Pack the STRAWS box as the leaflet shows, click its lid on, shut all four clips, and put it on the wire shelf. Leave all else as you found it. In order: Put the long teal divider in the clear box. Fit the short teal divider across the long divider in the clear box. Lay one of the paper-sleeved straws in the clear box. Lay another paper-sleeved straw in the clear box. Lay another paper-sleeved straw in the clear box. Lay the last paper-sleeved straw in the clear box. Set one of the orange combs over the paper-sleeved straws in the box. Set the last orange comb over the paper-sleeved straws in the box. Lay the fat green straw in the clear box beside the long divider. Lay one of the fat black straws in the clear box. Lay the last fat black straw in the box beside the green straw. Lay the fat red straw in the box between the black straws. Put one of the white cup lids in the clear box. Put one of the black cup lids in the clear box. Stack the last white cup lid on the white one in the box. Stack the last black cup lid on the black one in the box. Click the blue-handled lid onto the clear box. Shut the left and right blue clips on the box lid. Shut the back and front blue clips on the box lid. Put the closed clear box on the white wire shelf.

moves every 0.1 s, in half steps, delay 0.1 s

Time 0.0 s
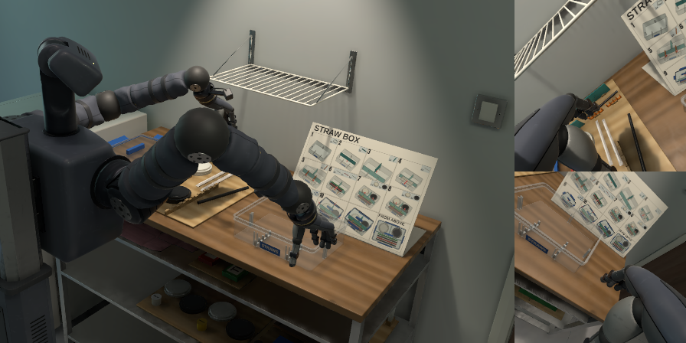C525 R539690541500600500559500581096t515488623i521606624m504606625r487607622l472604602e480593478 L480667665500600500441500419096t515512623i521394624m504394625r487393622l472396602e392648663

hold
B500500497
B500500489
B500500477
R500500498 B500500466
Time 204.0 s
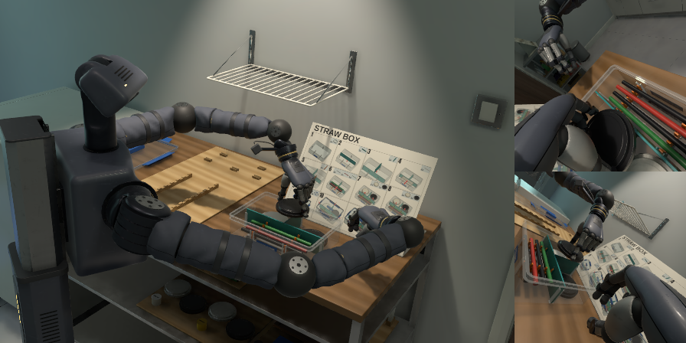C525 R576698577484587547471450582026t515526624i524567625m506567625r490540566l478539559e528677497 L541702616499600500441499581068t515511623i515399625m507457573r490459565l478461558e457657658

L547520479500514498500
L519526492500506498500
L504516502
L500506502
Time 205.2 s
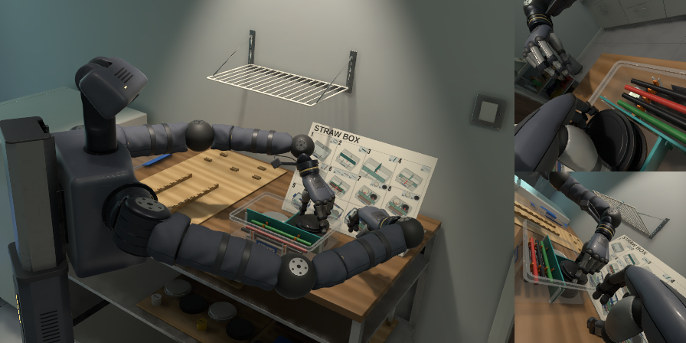C525 R576698577484587547470450581026t515526624i524567625m506567625r490540566l478539559e528677497 L551714612502600499449502586068t515511623i515399625m507457573r490459565l478461558e463664648

L500544500
L500532500t500497501i500499500m500500499
Lt500499500m500500499
L500502500t500501500m500500501
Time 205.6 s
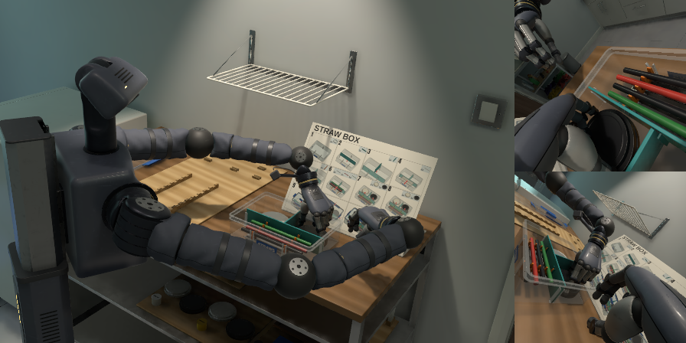C525 R576698577484587547471450581026t515526624i524567625m506567625r490540566l478539559e528677497 L551721612502600499449502586069t515511623i515398625m507457572r490459565l478461558e463668647

Lt500502499i500499499m500500501
Lt500504499i500498499
hold
Li500496499
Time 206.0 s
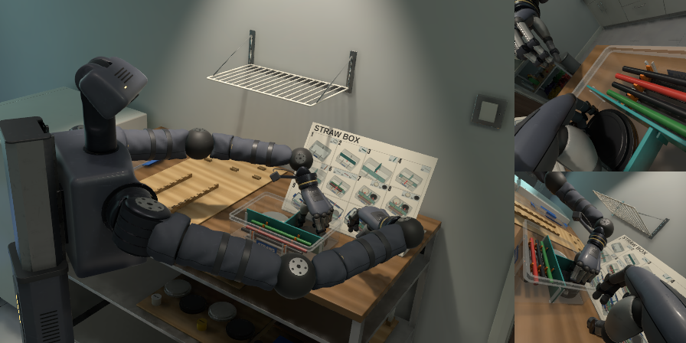C525 R576698577484587547471450581026t515526624i524567625m506567625r490540566l478539559e528677497 L551721612502600499449502586071t515514622i515399625m507457573r490459565l478461558e463668647

hold
Lt500499501r500500501l500500501
Lt500498501i500497499m500500501
hold
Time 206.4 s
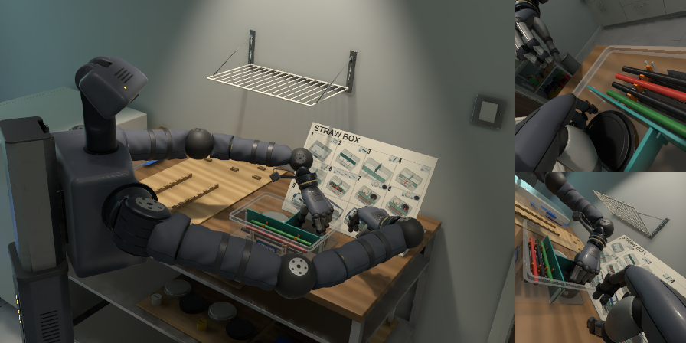C525 R576698577484587547470450581026t515526624i524567625m506567625r490540566l478539559e528677497 L551721612502600499449502586073t515515622i515396624m507457573r490460565l478461559e463668647

L498500502t500498501
hold
hold
hold
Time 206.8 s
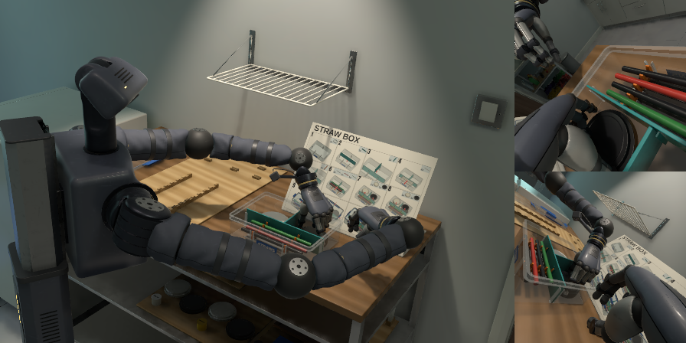C525 R576698577484587547470450581026t515526624i524567625m506567625r490540566l478539559e528677497 L551721612502600499449502586072t515512623i515394624m507457574r490460566l478461559e463668647

L500482500
L500462500e502474504
L498442500e503462506
L498428500e504458504
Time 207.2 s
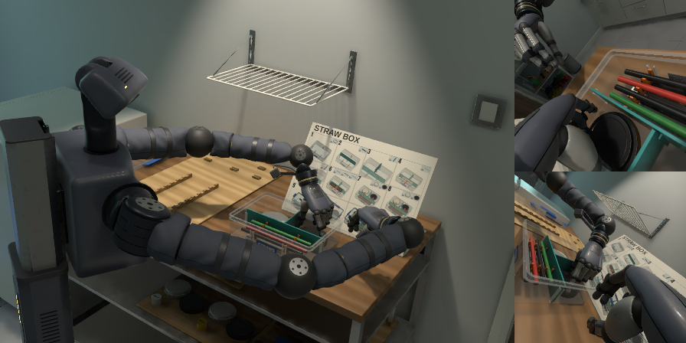C525 R576698577484587547470450581026t515526624i524567625m506567625r490540566l478539559e528677497 L551715612502600499449502586072t515512623i515394624m507457574r490459566l478461559e463664648

L498424500
L500432500
L500448500
L500466500
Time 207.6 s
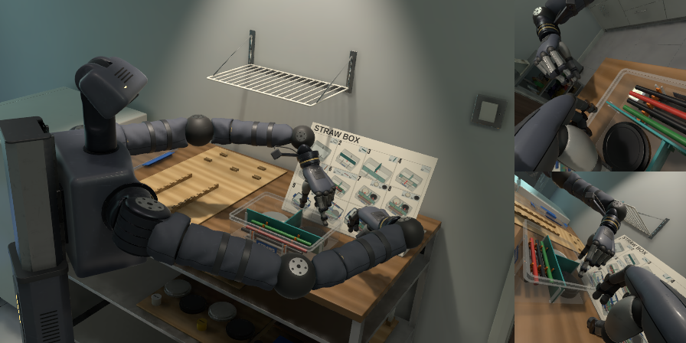C525 R576698577484587547471450581026t515526624i524567625m506567625r490540566l478539559e528677497 L551699612502600499449502586072t515512623i515394624m507457574r490460566l478461559e463656648

L500482500
hold
hold
hold
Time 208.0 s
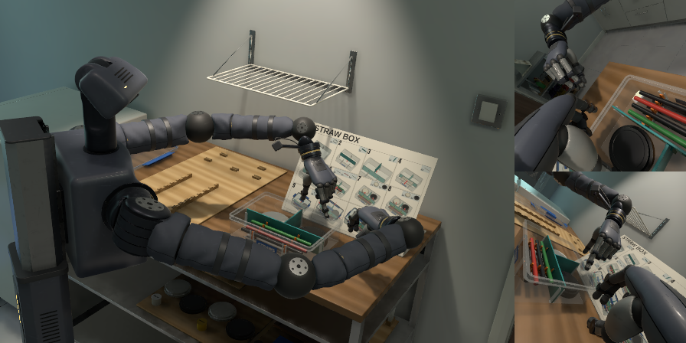C525 R576698577484587547470450581026t515526624i524567625m506567625r490540566l478539559e528677497 L551697612502600499449502586072t515512623i515394624m507457574r490459566l478461559e463655648

Li501500500m500500501
Li503500500m499499511
Li506500500m498490532
Li507499500m499461546
Li506499500m500440538
Lm501454520
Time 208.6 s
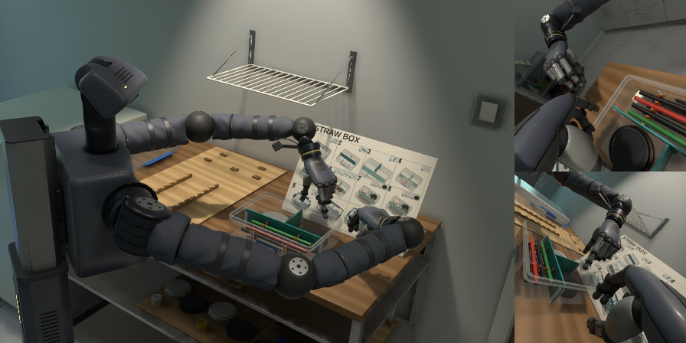C525 R576698577484587547470450581026t515526624i524567625m506567625r490540566l478539559e528677497 L551697612502600499449502586082t515513623i522394624m504437615r490459566l478461559e463655648

Lm502473503
Lm501489500
hold
R503496492500502500500t501502500i500499500m500499500 L500488500500496500500
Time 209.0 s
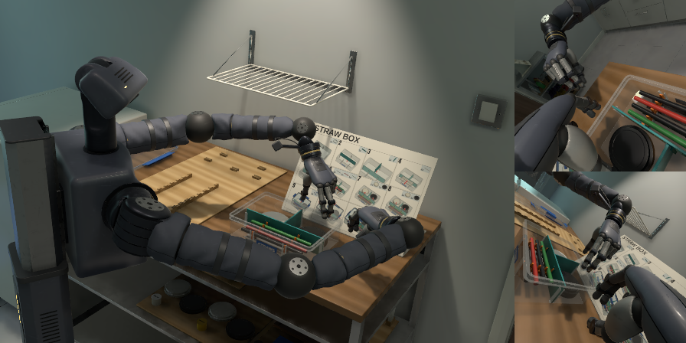C525 R576698577484587547471450581026t515526624i524567625m506567625r490540566l478539559e528677497 L551697612502600499449502586096t515512623i524394624m506395625r490460566l478461559e463655648

R509488477500506500500t501507499i500497499m500497499r500500498l501500499 L500468500500490500500
R514484461500514500500t500502500i500499500m500499500r499500500l501500500 L496444502500480500500m500499500
R515488451500524502500t500505499i500497499m500498499r500500499l500500499 L490424503500472500500e481448524
R516494445500530502500t500499500i500501500m500500501r500500501l500500501 L479420508500466502500t500492502i500513502m500508500
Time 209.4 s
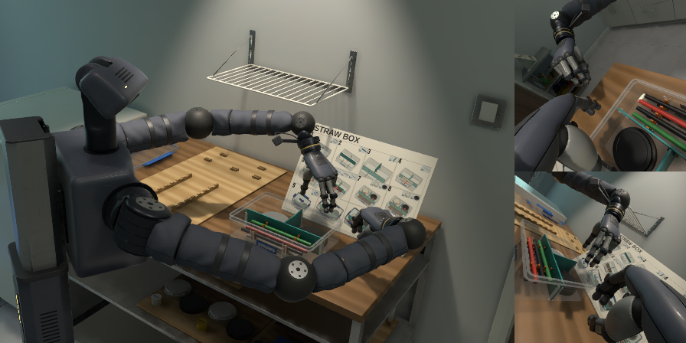C525 R579696570488587548480450584020t515530624i524565625m506566625r490540565l479539559e526677489 L550686613502600499438502578096t515513623i524394624m506394626r490459566l478461559e461648652

R518496442500530500500t500504499i500498500m500498500r500500499l500500499 L466430516500464502500t500488502i500517502m500512500
R518498448500526500500t501507498i500497499m500496499r500500497l501500497 L449448525500464500500t500489501i500515501m500511500
R514498461500518500500t500498501i500499501m500499500r500500501l500500501 L432464533500464500500t500489500i500511500m500511500
R508500479500510500500t500499501i500501500m500499500r500500501l500500501 L419480540500464502500t500491500i500510500m500512500e413464565
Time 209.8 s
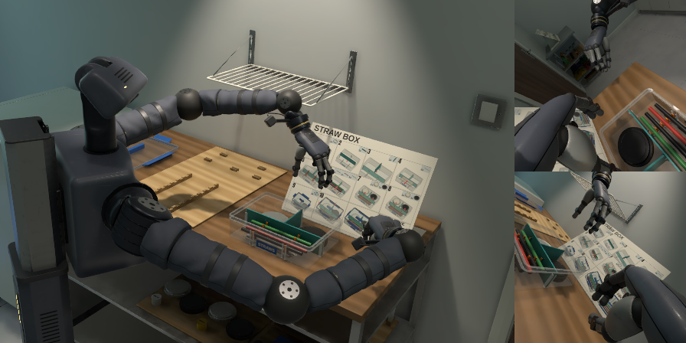C525 R583695560497587550495450587013t516535623i524563624m506563624r490540564l479539557e522678476 L542674617502600500421501561078t515501625i524410626m506405626r490459566l478461559e448639663

R503498492t499494502i500502501m500502501r500500502 L409492544500464502500t500489500i500511500m500512500e407468560
L405498546500464502500t500489500i500511500m500512500e401476556
R500500500 L405500546498464502500t500490500i500512500m500512500e402482548
L405500544500464502500t500490500i500511500m500512500
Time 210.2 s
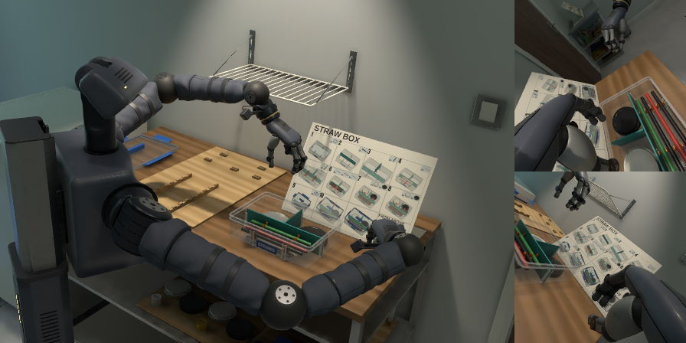C525 R584695558498587550498450587020t515530625i524565625m506564625r490540566l478539559e521678475 L522672627502600500407501537052t515488625i524423626m506420626r490459566l478461559e427633676

L405500544500464502500t500491500i500506500m500511500
L405500546500464502500t500490500i500504500m500506500
L405500546500464502500t500499499i500503499m500502499
L407500544500466504500t500495499i499504499m500504499r500500499l501500499e408504514
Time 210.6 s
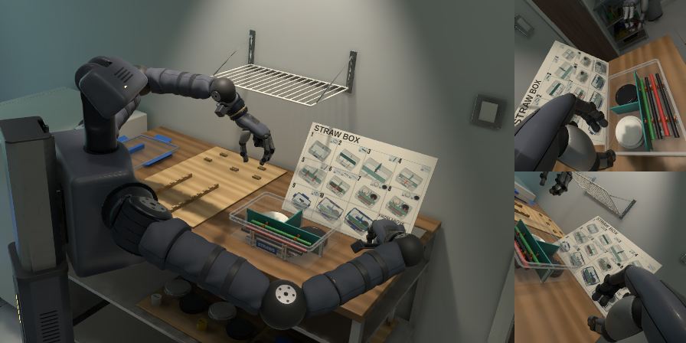C525 R584695558498587550498450587020t515529625i524565625m506564625r490540566l478539559e521678475 L499673638502600500400502507030t515477625i524433626m506432625r490459566l478461559e405633683

L413500541500468504500t500499500i500500499m500501500r500500501l501500500
L430498535502474502500t500494500i500501500m500503500r500501500
L449500525502480502500t500491499i500503500m500503499r500500498l500500498
L472500515500488504500t500499500i500499501m500500499r500500501l500500501
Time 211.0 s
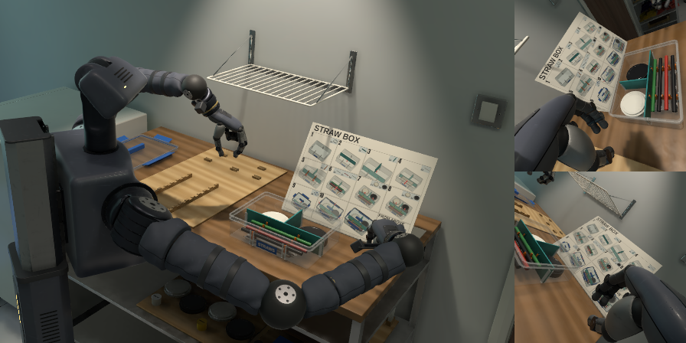C525 R584695558498587550498450587020t515529625i524565625m506564625r490540566l478539559e521678475 L484672645501600500401501488025t515474624i524434625m506434625r490460566l479461559e390636684

L489500507t500501500m500498500r500500501l500500501
Lm500497501
hold
hold
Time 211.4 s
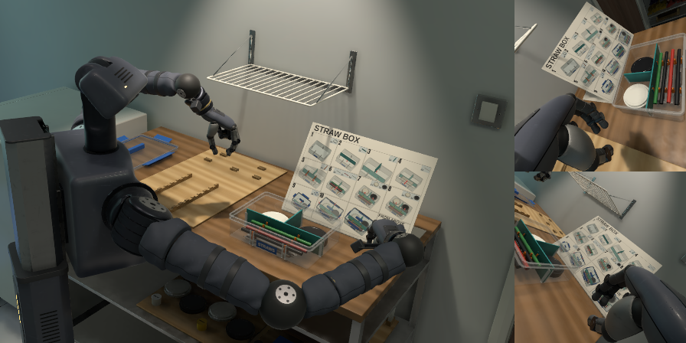C525 R584695558498587550498450587020t515529625i524565625m506564625r490540566l478539559e521678475 L482673647500600500401500484025t515473624i524433626m506433625r490460566l479461560e389636684

B500500498
B500500491
B500500480
R500500496 L502498498 B500500468
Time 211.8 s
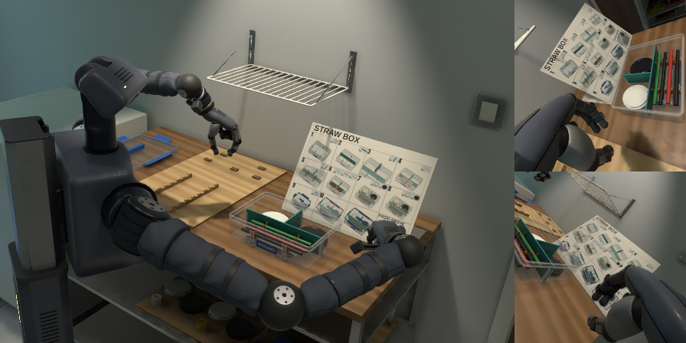C525 R584695553500587550500450587020t515529625i524565625m506564625r490540566l478539559e519678472 L484673645500600500401500487025t515473624i524433626m506433625r490460566l479461560e393636685

L502498496 B500500459
R500500496 B500500451
L500500498 B500500443
R498500498 B500500436
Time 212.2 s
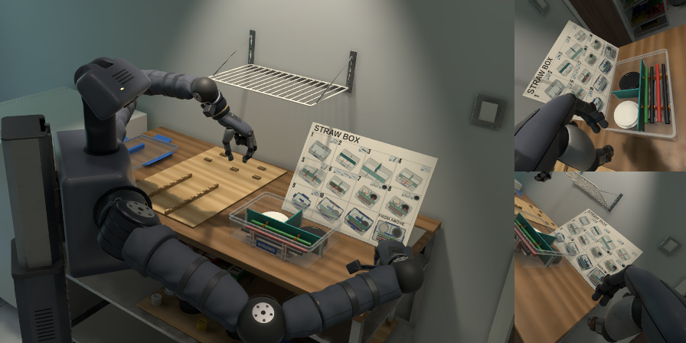C525 R583695526507587549513450586020t515529625i524565625m506564625r490540566l478539559e507678456 L498672632500600500400500502025t515473624i524433626m506433625r490460566l479461560e413636685

L500500498 B500500430
B500500426
B500500423
B500500421
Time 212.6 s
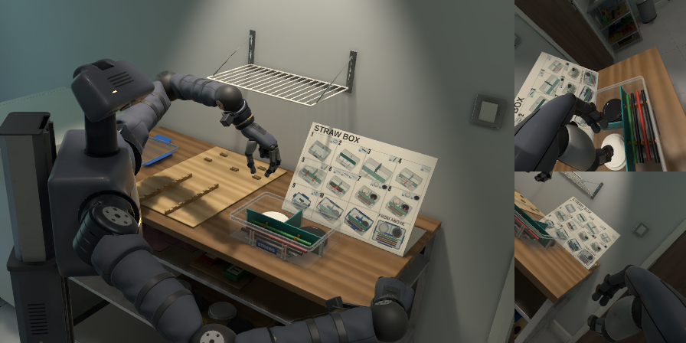C525 R574695487518587546531450581020t515529625i524565625m506564625r490540566l478539559e484678435 L515672609500600500403499524025t515473624i524433626m506433625r490460566l479461560e444636680

R500498500500502500500 L500500500 B500500421
B500500423
B500500425
B500500429
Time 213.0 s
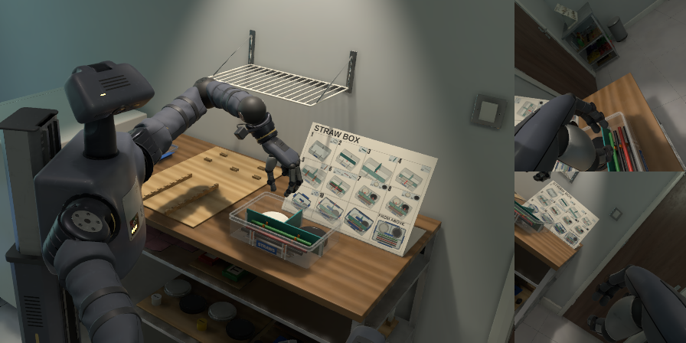C525 R553695445529587540552450569020t515529625i524565625m506564625r490540566l478539559e455678420 L527673578500600500413499549025t515473624i524433626m506433625r490460566l479461560e474636667

B500500435
B500500442
R500500502 B499500450
B499500458
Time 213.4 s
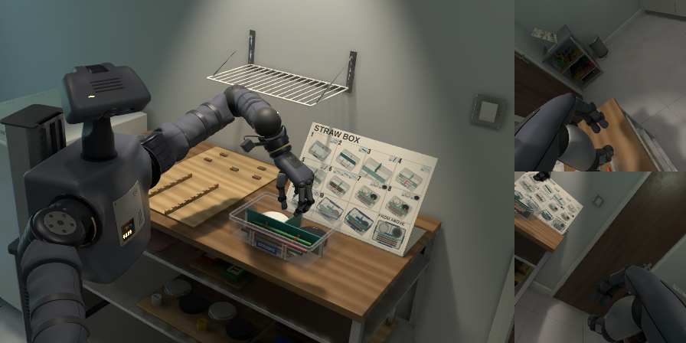C525 R535695424535587535562450560020t515529625i524565625m506564625r490540566l478539559e431678413 L530673559500600501421499561025t515473624i524433626m506433625r490460566l479461560e495636653

B500500468
R502498502 L500500504 B500500478
R504500502500498500500 B500500488
R504500504 L500500504 B496500496
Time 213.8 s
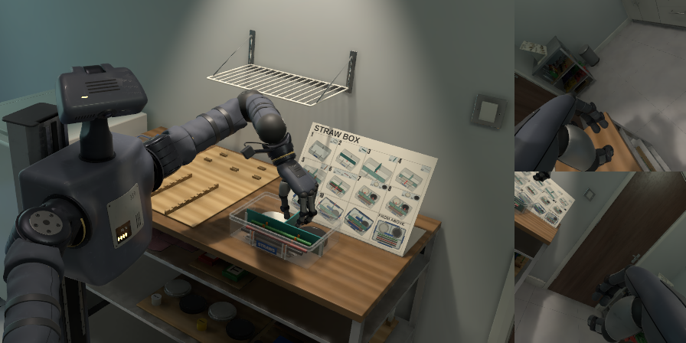C525 R526695415538587533566450556020t515529625i524565625m506564625r490540566l478539559e422678411 L531673550500600501426499567025t515473624i524433626m506433625r490460566l479461560e502636646

B484500500
B469500501
R490492503 B456500500
B449500500
